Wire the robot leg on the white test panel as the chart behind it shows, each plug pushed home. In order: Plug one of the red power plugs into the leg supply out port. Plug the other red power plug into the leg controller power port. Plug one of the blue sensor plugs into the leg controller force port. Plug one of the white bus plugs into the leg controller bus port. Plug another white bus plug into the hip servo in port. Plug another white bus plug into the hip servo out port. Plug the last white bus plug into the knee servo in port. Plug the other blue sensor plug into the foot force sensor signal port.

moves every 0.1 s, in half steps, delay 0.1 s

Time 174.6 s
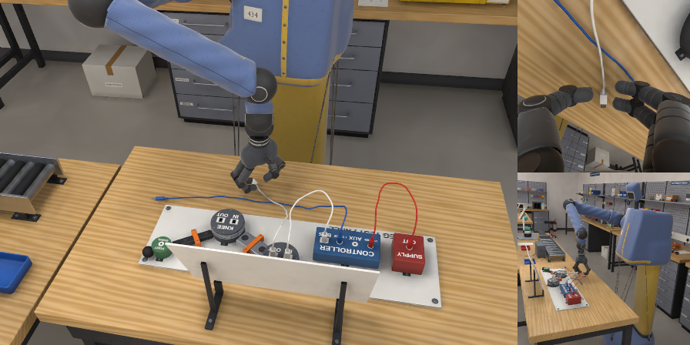C543 R486751501495599509412500452031t500473659i515526660m485526660e400608512

hold
R503496502500500500500
hold
hold
R501500503
R500502504
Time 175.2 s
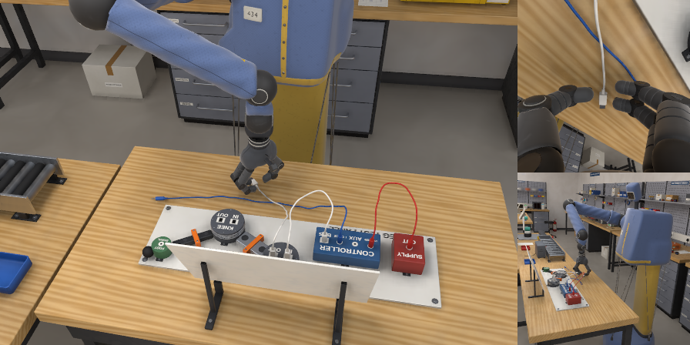C543 R486752502495599509413500450031t500473659i515526660m485526660e401609511

R500504507
R500506507
R499506506
R498506508
R499506509
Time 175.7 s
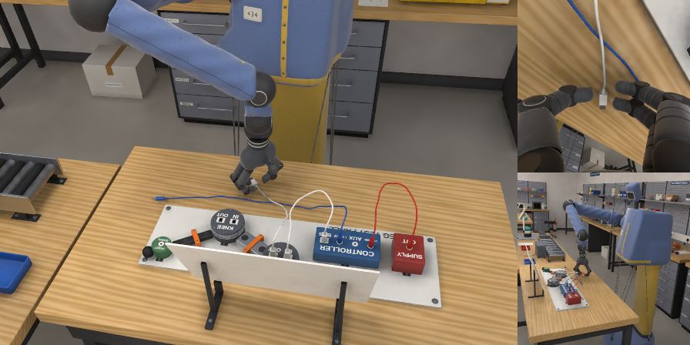C543 R486753503495599509413500450031t500473659i515526660m485526660e400610511

R499506509
R498506508500498500500
R499508506
R499508506
R499506506
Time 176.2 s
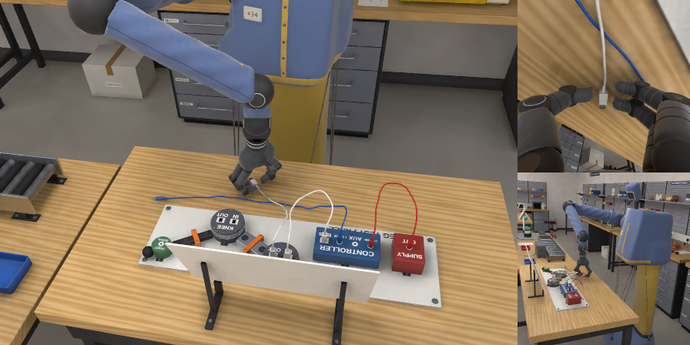C543 R485756505495599509414500450031t500473659i515526660m485526660e399612511

R500506507
R500506507
R499506506
R499506506
R502498501
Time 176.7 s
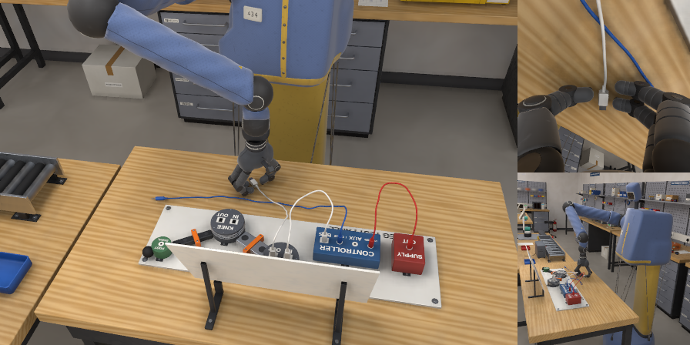C543 R484758507495599509414500450030t500473659i515525659m485526660e399613511

Ri500501502
Ri500501502
R503498502
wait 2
Rt500503500i500498501m500498500
Rt500505500i500495501m500495500
Ri500495500
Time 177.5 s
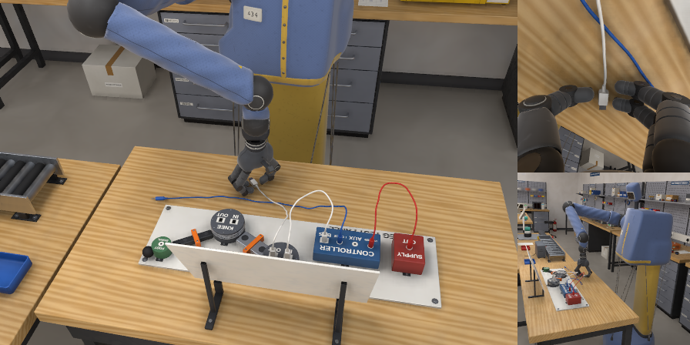C543 R484758507495599509414500450028t500474659i515525660m485525660e399613511

Rt500504500i500495500m500495500
Rt500503500i500495500m500495500
Ri500495500m500495500
Rt500503500i500496501m500495500
Rt500503500i500496501m500495500
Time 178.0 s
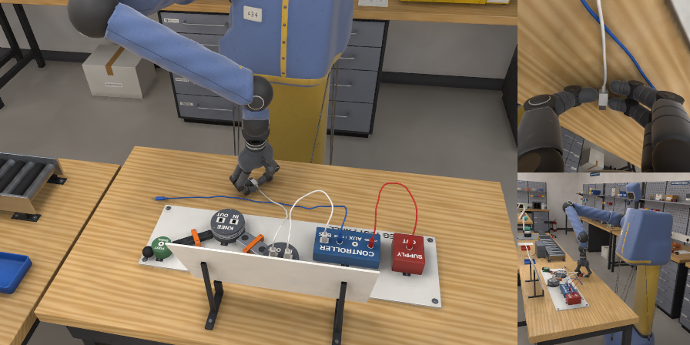C543 R484758507495599509414500450015t500479659i515517660m485517660e399613511

Rt500504500i500496501m500495500
Rt500499500i500495500m500501500
R502500501i500495500
Rt500498499i500495500m500501499
Ri500495500
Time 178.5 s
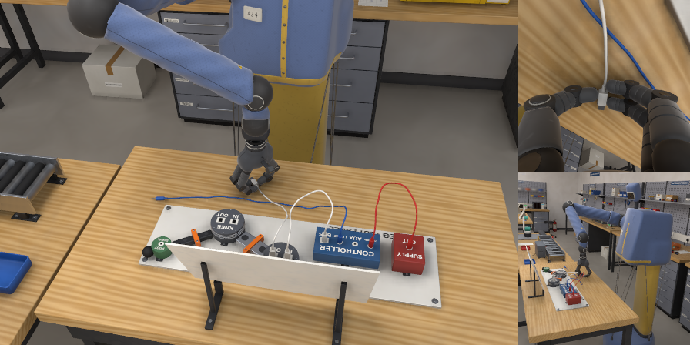C543 R484758507495599509414500450012t500480659i515511660m485516660e399613511

Ri500495500
R503500502i500499500
Rt500508497i500497498m500495498
Rt500514493i500492495m500490495
R502500501t500519489i500487492m500486492
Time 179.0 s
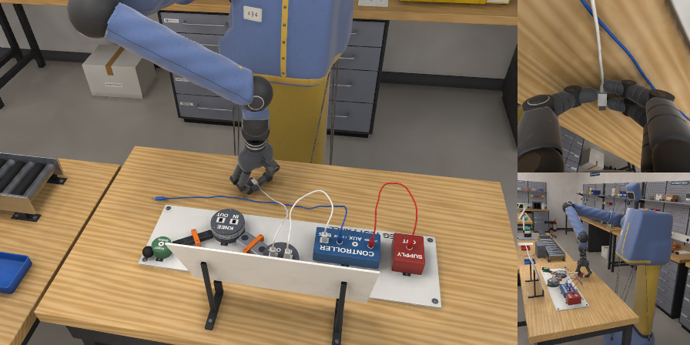C543 R484758507495599509414500450009t500480658i515508660m485516660e399613511

R502500501t500518490m500486492
Rm500486493
R502500501
Ri500486493
hold
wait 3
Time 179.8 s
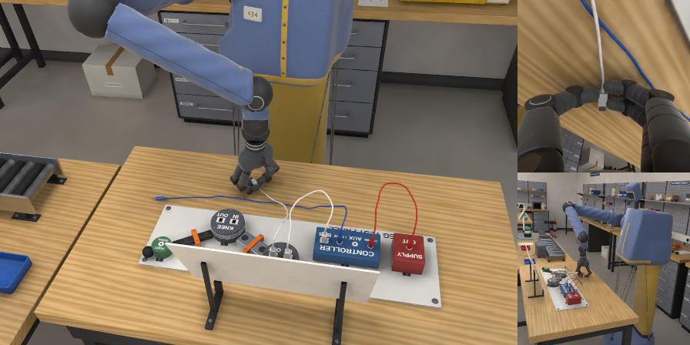C543 R484758507495599509414500450007t500482658i515508659m485515659e399613511

R502464497
R503430488500502500500
R501412466496508500500
R499416449492518498500
R498436455483542490500e446472534
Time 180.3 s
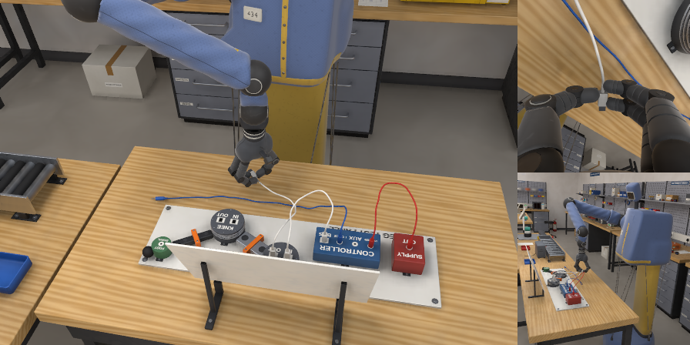C543 R484743501496600506411499454007t500482658i515508660m485515659e396605514

R497460468473562482500e423500539
R495476481470572476500e413522540
R496482486472574472500e413532540
R496484491477574468500e417540540
R495486493481576464500e412548544
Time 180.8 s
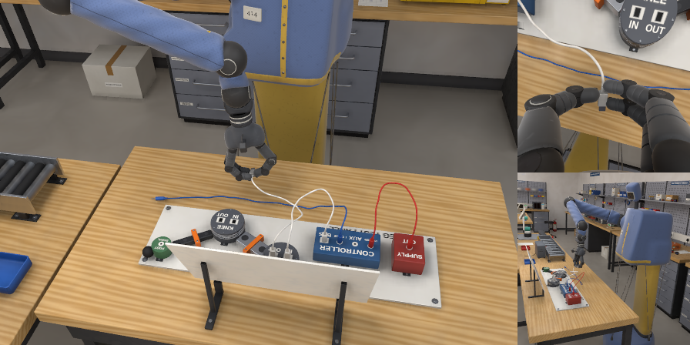C543 R482734492514597478403518519007t500482658i515508660m485515659e374606526

R494488494486574460500e409554549
R490492497492574454500e408566556
R486490497497574452500e404568563
R484490496503574451500e413570563
R486490497507572448500e417568568
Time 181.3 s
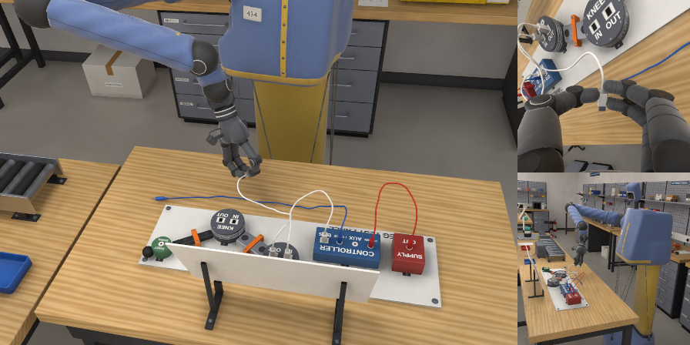C543 R479731490528587459446550568007t500482658i515508660m485515659e356618537

R487486495510572446500e422566571
R485484494513570445500e433560568
R484484491518568444500e438558568
R486480488522566441500e443556564
R487478483525566441500e451548562
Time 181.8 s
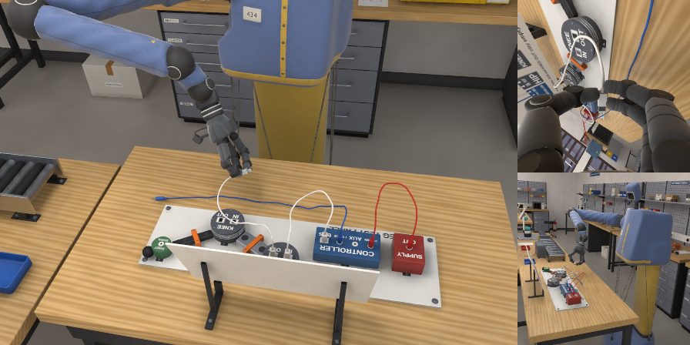C543 R474726487539574446537541584007t500482658i515508660m485515659e336635555

R488482484525566441500e459546555
R490478481528564440500e466540552
R490480478529562438500e468540551
R491480476529560438500e469540547
R490482473532558436500e473544547
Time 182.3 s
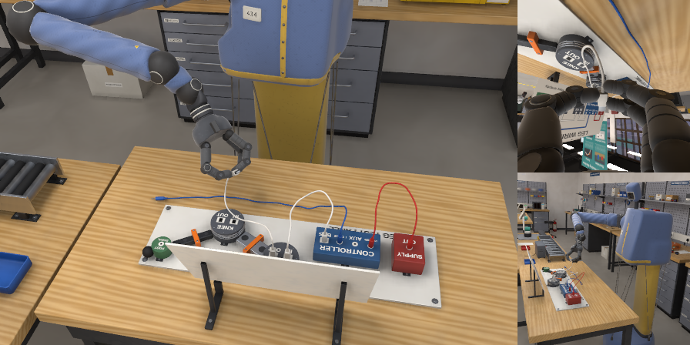C543 R471722482545566440585489551007t500482658i515508660m485515659e330643565

R493486473535554435500e475544543
R491490472536550433500e479542545
R494494471537548431500e480546544
R492498470541546429500e481552545
R494496471540540431500e485550542
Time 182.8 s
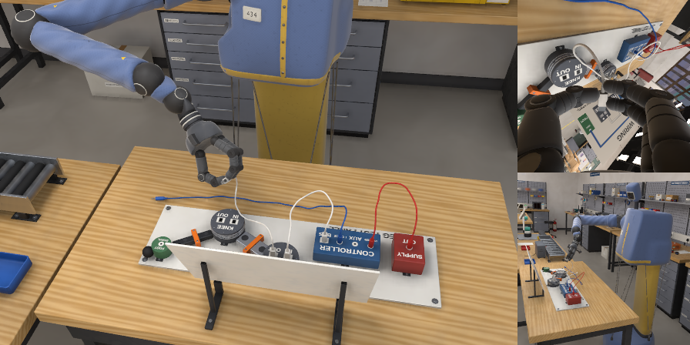C543 R468719473553557437569428494007t500482658i515508660m485515659e325653574

R492500470541534429500e488548541
R491504472544528428500
R491506472548522428500
R492508474549514431500
R494512478551506435500e502546517
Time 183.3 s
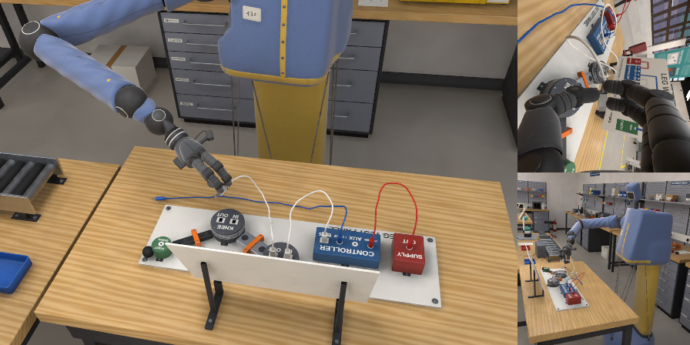C543 R465720465570542442505417445007t500482658i515508660m485515659e322666583

R498516480553500436500e508548507
R503518483555496440500e514554499
R506524490556492442500e520560493
R508524491560488444500e526562483
R512526495558484450500
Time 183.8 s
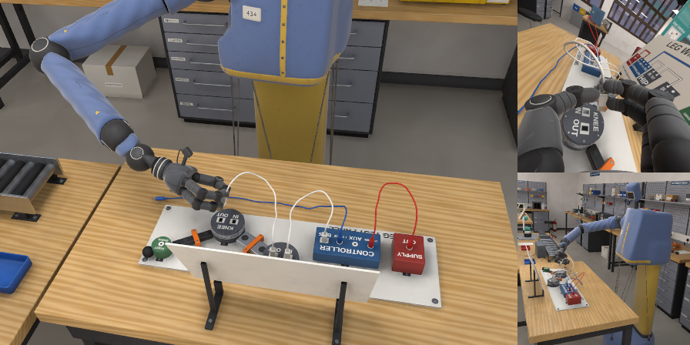C543 R465725461590521462470466411007t500482658i515508660m485515659e325679583

R516530496546484464500
R520534498529488477500
R514520499513496489500
hold
hold
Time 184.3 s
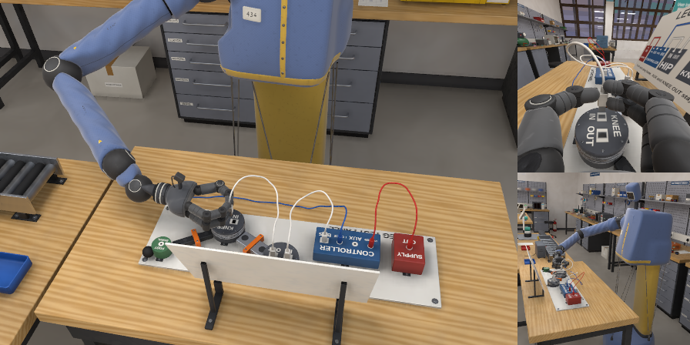C543 R468732460597508475475502403007t500482658i515508660m485515659e333693578

hold
hold
hold
R502502501
R502506501498498499500
R502508501
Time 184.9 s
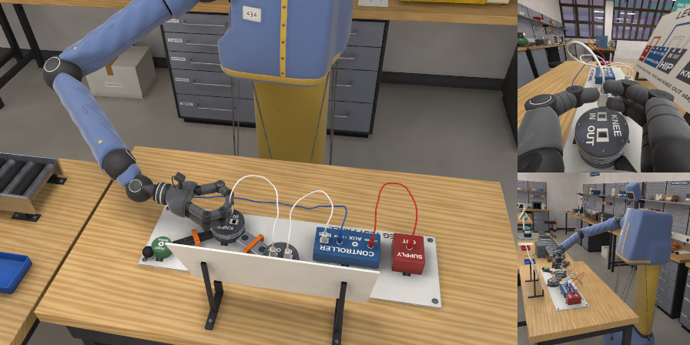C543 R468732460597508475475502403007t500482658i515508660m485515659e333693578

R502508501499500497500
R502508501499500497500
R502510501498500496500
R503508499
R506508501
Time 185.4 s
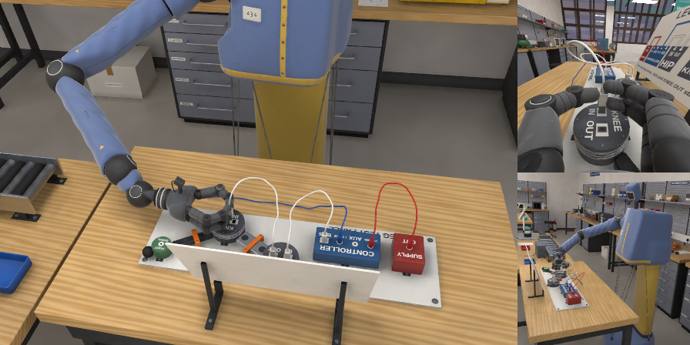C543 R468735460597504476476501403007t500482658i515508660m485515659e334696578

R507506500
R507506500
R507504500
R506502501
R506500501e501496494
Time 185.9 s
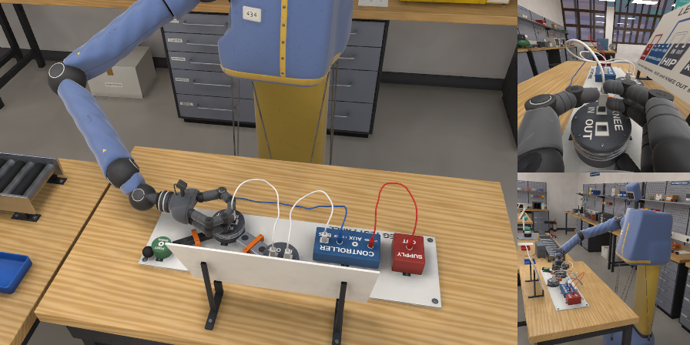C543 R469737459597504476476501403007t500482658i515508660m485515659e335697578

R506500501
R505500499
R504502500
R506500501
R507502500
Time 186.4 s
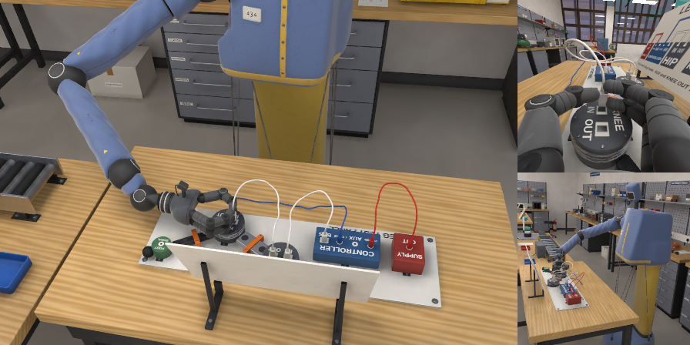C543 R470738459597505476476501403007t500482658i515508660m485515659e335697577

R502498501
hold
hold
Rt500518489i500485492m500485493
hold
hold
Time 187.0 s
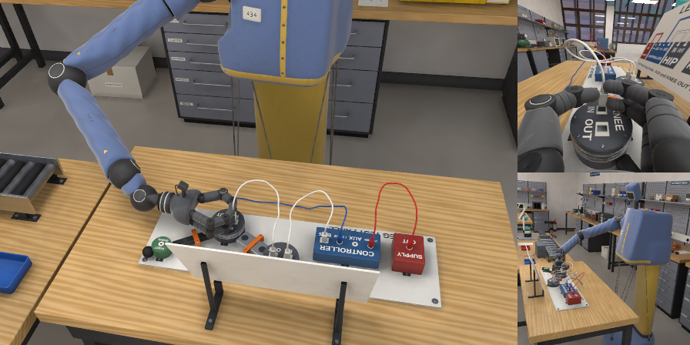C543 R470738459597505476476501403007t500482658i515508660m485514660e335697577

hold
R504500500t500523486i500482489m500482490
R504502500t500524485i500481488m500481490
R503506502
R503510502t500524484
R503514502
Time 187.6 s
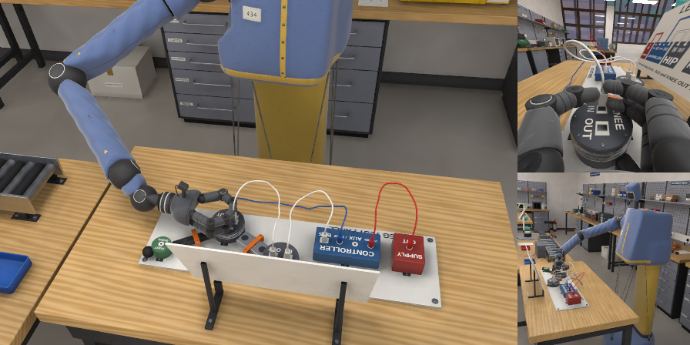C543 R470739459597505476476501403006t500482659i515508660m485514660e335697577

R504514500
R504516500
R503518502
R503522502
R504524500
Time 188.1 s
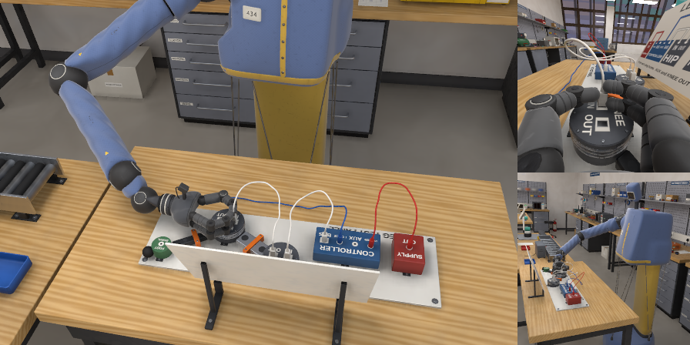C543 R470740459597505476476500403006t500482659i515508660m485514660e336698577

R504526500
R502498501503500499500
hold
hold
hold
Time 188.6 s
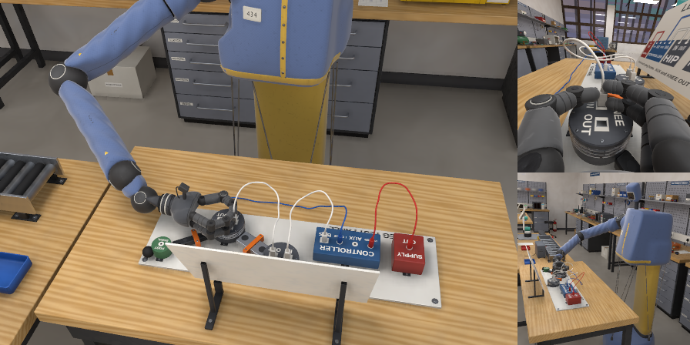C543 R470740459597505476476499403006t500482659i515507660m485514660e336698577

hold
hold
R504500500500498500500
R506500501494498503500
R505500503491500504500
R504502500
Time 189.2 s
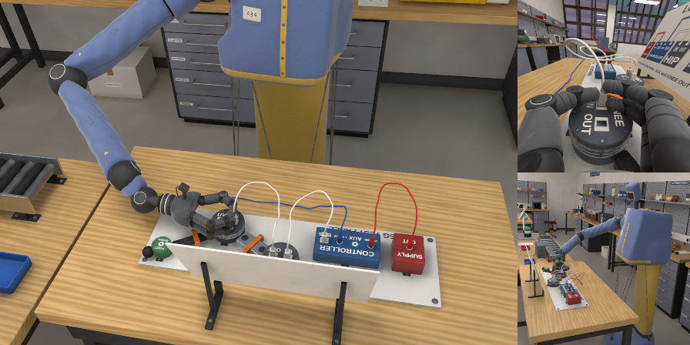C543 R470740459597506476476495403006t500482659i515507660m485514660e336697577

R503506499
R503510499
R504514500
R504516500
R504520500
